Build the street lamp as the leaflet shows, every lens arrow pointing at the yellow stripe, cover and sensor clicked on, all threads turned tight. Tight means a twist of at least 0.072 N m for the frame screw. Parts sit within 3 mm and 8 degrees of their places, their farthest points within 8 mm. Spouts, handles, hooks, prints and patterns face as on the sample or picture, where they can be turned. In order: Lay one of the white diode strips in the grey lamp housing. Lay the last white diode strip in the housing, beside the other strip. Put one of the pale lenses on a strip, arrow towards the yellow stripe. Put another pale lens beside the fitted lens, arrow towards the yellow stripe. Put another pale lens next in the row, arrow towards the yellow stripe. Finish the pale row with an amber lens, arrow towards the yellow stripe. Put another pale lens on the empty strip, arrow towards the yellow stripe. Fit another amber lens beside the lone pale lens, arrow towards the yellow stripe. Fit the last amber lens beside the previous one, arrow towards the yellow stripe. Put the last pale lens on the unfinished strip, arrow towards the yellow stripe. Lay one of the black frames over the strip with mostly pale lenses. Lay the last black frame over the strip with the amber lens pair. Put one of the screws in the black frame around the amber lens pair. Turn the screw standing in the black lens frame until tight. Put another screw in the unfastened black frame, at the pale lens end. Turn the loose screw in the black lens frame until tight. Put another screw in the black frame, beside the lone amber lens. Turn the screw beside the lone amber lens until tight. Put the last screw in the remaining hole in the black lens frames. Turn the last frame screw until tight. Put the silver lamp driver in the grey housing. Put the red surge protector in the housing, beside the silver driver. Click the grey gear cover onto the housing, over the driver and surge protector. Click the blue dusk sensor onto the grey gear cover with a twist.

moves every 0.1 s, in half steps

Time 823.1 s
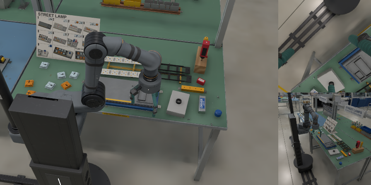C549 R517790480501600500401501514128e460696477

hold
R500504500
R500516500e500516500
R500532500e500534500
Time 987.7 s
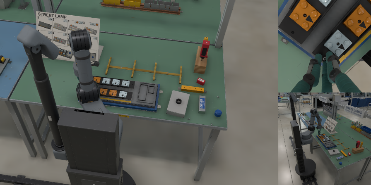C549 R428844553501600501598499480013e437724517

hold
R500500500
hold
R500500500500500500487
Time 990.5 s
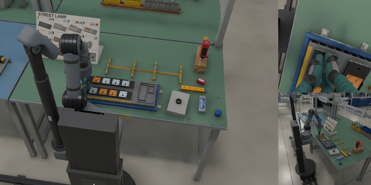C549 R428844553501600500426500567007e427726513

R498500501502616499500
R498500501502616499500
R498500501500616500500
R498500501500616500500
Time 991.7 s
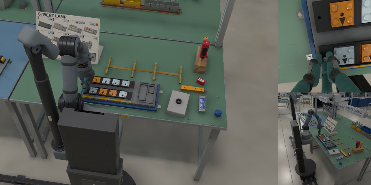C549 R428844553500600501589499546012e425728512

R500500500500452500500
R500500500500408500500
R500500500500388500500e499500498
R500500500500386500500
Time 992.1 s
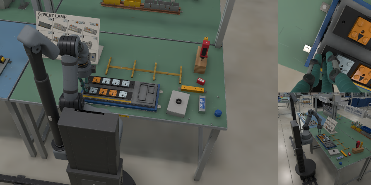C549 R428844553500600501541499591012e425728512

R499500498500384500500
R500500500498384501500
R501500502498384501500
R500500500500384500500
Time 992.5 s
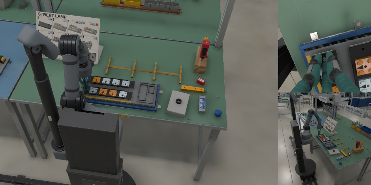C549 R428844553501600501457500590012e426727513

R499500498500386500500
R500500500498386501500
R501500502498384501500
R501500502498384501500
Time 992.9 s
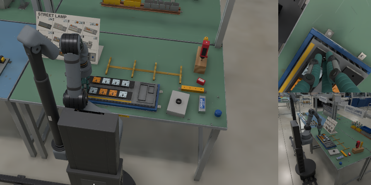C549 R428844553501600501403501525012e427726514

R499500498498386501500
R500500500501386502500e504498501
R502500499501384502500
R500500500500384500500
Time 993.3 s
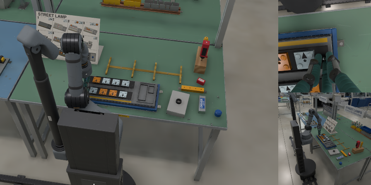C549 R428844553500600501418501443012e429725514

R501500502498384501500
R500500500497384499500
R500500500500386500500
R500500500500386500500
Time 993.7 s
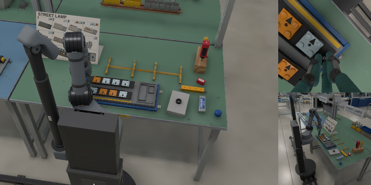C549 R428844553500600501490501400012e431724515

R502500499498384501500
R502500499498384501500
R500500500498386501500
R500500500500386500500e509498503
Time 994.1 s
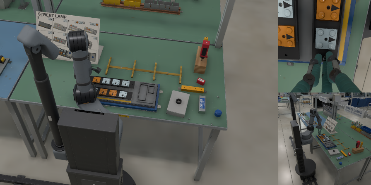C549 R428844553501600501570500429012e435724517

R500500500500386500500
R500500500498392501500
R502500499498432501500
hold
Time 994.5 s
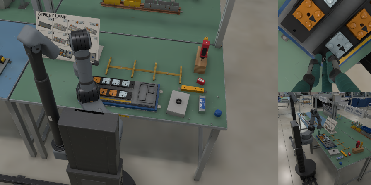C549 R428844553501600500599500483012e437724517

hold
R498500501500500500500
R501500502500500500488
hold
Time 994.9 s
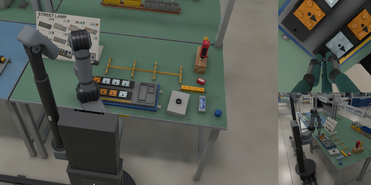C549 R428844553501600500599500483010e437724518

hold
hold
hold
hold
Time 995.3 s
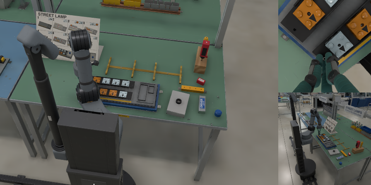C549 R428844553501600500599500483007e437724518

R500498500500508500500
R500498500500548500500
R500500500502592499500
R500500500502612499500
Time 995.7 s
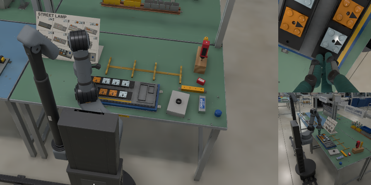C549 R428844553501600501581500441007e436724517

R498498501500614500500e481502491
R498498501501616502500
R498498501502616499500
R498498501502616499500
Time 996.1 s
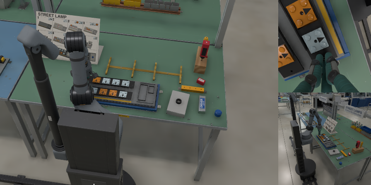C549 R428844553501600501507500400007e432724516

R498498501501614502500
R498498501501616502500
R498498501502616499500
R498498501502616499500
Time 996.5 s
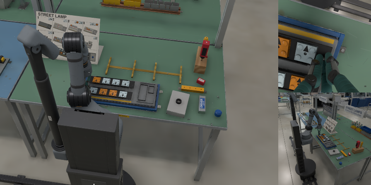C549 R428844553501600500428501431007e430725515

R498498501503616501500
R498498501503614501500
R498498501502614499500
R498498501500616500500
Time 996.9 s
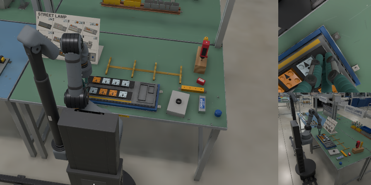C549 R428844553501600500400501510007e428725514

R498498501500616500500
R498498501502616499500
R498498501502616499500
R498498501502616499500
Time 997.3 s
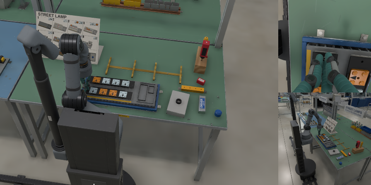C549 R428844553500600500444500583007e427726513

R498498501502614499500
R498498501502616499500
R498498501502616499500
R498498501502616499500
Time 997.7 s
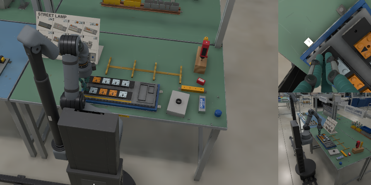C549 R428844553500600501527499596007e426727513

R498498501502614499500e491508490
R498498501500614500500
R498498501500608500510
R498498501500568500505
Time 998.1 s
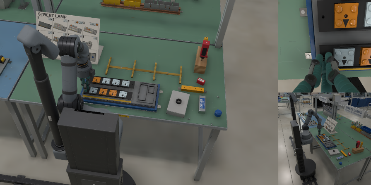C549 R428844553500600500588500548010e425728511

R498498501500524500500
hold
R500502500500492500500
R500502500500450500500
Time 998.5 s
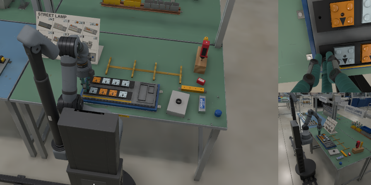C549 R428844553500600500587500550012e425728511

R500500500500408500500
R500500500500388500500
R500500500500384500500
R500500500500384500500
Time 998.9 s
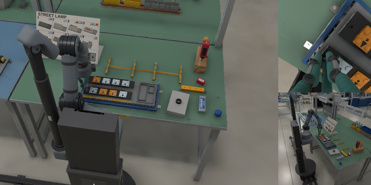C549 R428844553501600501522499598012e425727512

R500500500500386500500
R500500500498386501500
R500500500498386501500
R500500500498386501500
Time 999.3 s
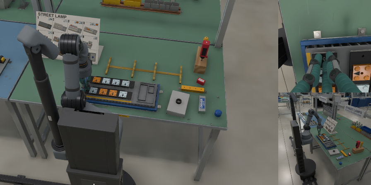C549 R428844553501600501440500580012e426726513

R500500500500384500500
R500500500500384500500e502500499
R500500500498386501500
R499498498498386501500
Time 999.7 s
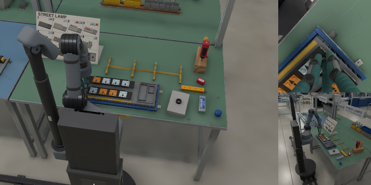C549 R428844553501600501400501506012e427726513

R502500499498384501500
R502500499498384501500
R500500500498386501500
R500500500500386500500
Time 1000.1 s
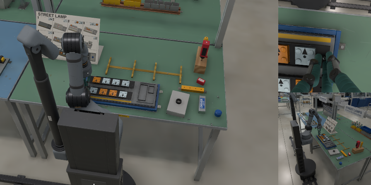C549 R428844553501600501431501428012e429725514

R500500500500386500500
R500500500498384501500
R500500500498384501500
R501500502498386501500e508498504
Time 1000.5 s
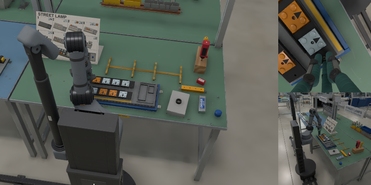C549 R428844553501600501510501401012e432724515

R500500500498386501500
R500500500498384501500
R503500501500384500500
R502500499500386500500
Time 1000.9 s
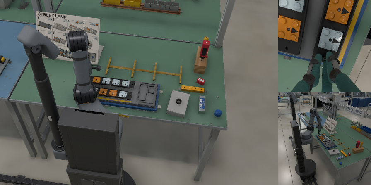C549 R428844553501600501582500443012e434724516

R500500500498394501500
R500500500498432501500
hold
hold
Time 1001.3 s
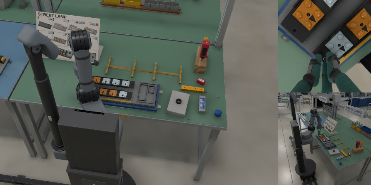C549 R428844553501600500598499481012e437724517

hold
R500500500501500502488
hold
hold
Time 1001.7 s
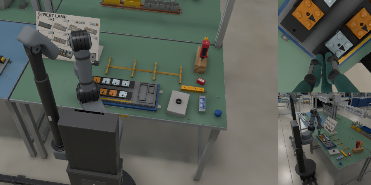C549 R428844553500600501598500481009e437724517

hold
hold
hold
hold
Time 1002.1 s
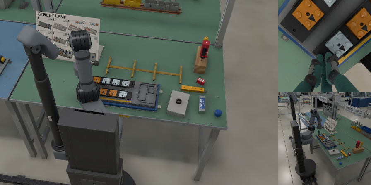C549 R428844553500600501598500481007e437724517

hold
R501500502500526500500
R500500500500572500500
R498500501499604498500e477502493
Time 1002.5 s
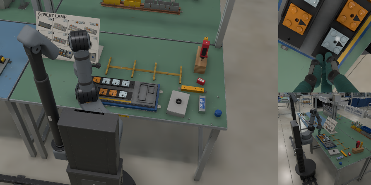C549 R428844553500600500585500448007e436724517

R498500501499614498500
R498500501502616499500
R498500501502616499500
R498500501500616500500
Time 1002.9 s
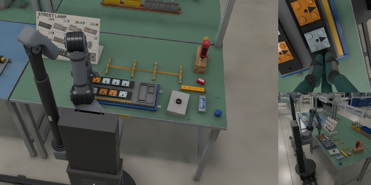C549 R428844553501600501515500401007e432724516

R498500501500616500500
R498500501502614499500
R498500501502614499500
R498500501503614501500
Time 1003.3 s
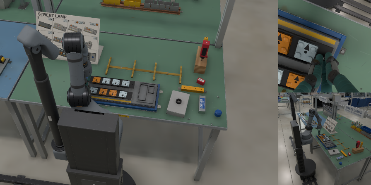C549 R428844553501600501434501424007e430725515

R498500501501616502500
R498500501500616500500
R498500501500616500500
R498500501502614499500
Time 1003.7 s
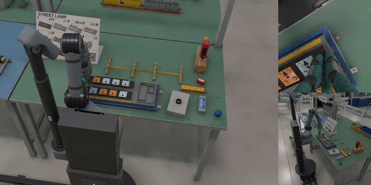C549 R428844553500600500400500502007e428726514

R498500501502614499500
R498500501502616499500
R498500501502616499500
R498500501502616499500
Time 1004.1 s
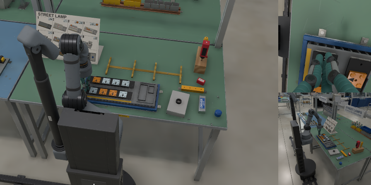C549 R428844553501600500437500577007e427726513

R498500501502616499500
R498500501502616499500
R498500501500616500500
R498500501500614500500
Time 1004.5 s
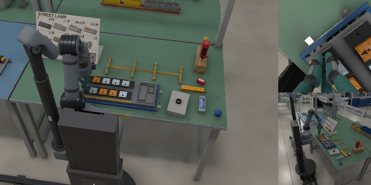C549 R428844553500600500519500598007e426727513

R498500501502614499500
R498500501502616499500
R498500501502616499500
R498500501500590500510
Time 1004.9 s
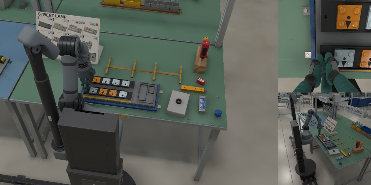C549 R428844553500600500586499551007e425728512

R498498501500542500505
R498500501500510500500
R500500500
R500500500500474500500e496504495
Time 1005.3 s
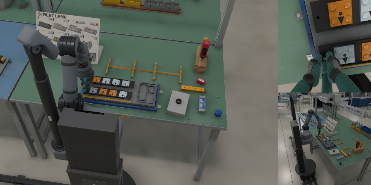C549 R428844553500600500590500544013e425728512

R500500500500428500500
R499500498500394500500
R500500500500384500500
R501500502500384500500
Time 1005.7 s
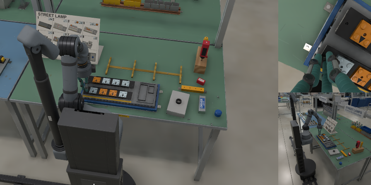C549 R428844553501600501534499594013e425728511

R500500500500386500500
R500500500498386501500
R502500499498384501500
R502500499498384501500
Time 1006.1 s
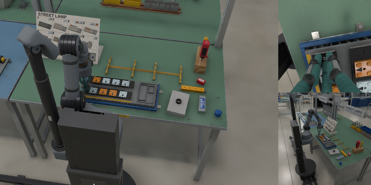C549 R428844553501600501450500587013e426727512

R500500500501384502500
R500500500501384502500
R500500500498386501500
R500500500498386501500
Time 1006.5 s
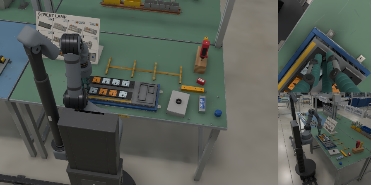C549 R428844553500600501402500518013e428726513

R500500500498384501500e501498504
R500500500500384500500
R499500498500384500500
R500500500500384500500
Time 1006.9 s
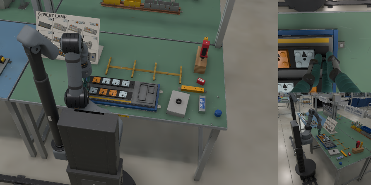C549 R428844553501600501423501436013e428725514

R501500502498386501500
R500500500498386501500
R500500500500384500500
R501500502500384500500
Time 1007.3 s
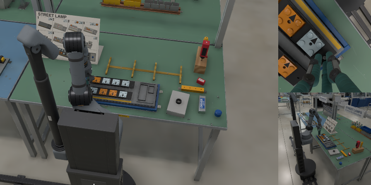C549 R428844553501600501499501400013e431724515

R502500499498384501500
R500500500498384501500
R500500500498386501500
R500500500500386500500e509500503
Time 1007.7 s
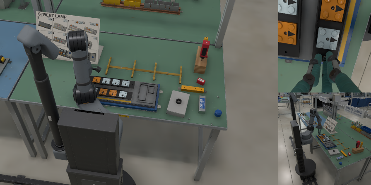C549 R428844553501600500576500435013e434724517

R500500500500384500500
R500500500500410500500
R502500499498456501500
hold
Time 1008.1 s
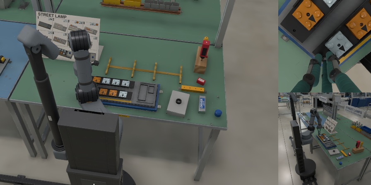C549 R428844553501600500598499481013e436724517

hold
R498500501500502500487
hold
hold
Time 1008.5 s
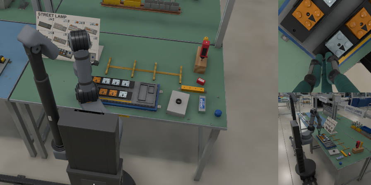C549 R428844553501600500598499481008e436724517

R500500500
hold
hold
R501500502501508502500
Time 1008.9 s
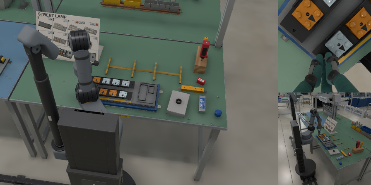C549 R428844553501600500598499480007e436724517

R500500500503546501500
R500500500502588499500
R498500501500608500500
R498500501500610500500
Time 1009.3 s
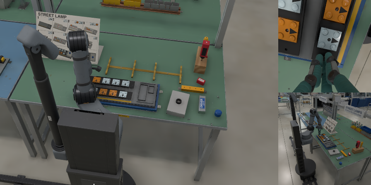C549 R428844553500600501574500432007e435724516

R498500501500610500500
R498500501500612500500e481504493
R498500501500612500500
R498500501500610500500
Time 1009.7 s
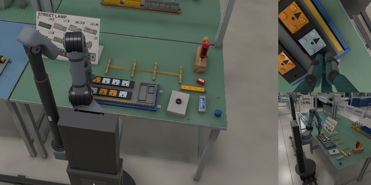C549 R428844553501600500489500401007e431725515

R498500501502610499500
R498500501502612499500
R498500501501612502500
R498500501501612502500
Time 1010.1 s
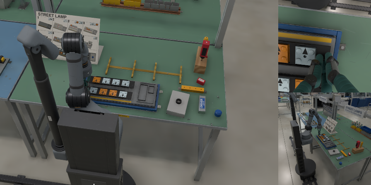C549 R428844553500600500418500442007e429725515

R498500501502610499500
R498500501502610499500
R498500501500612500500
R498500501501612502500
